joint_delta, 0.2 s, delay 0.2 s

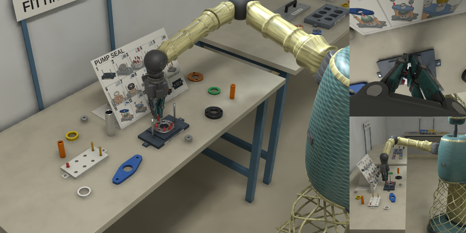R joints 107 57 67 107 96 79 -63, 720 -316 76, 0 0 -100, -94 -35 0, 10. Torso joints 620. Base. Camera 633 1157 1112, 1 -81 -58, -100 -1 0

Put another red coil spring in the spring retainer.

R498499498498499498500499 B500500500
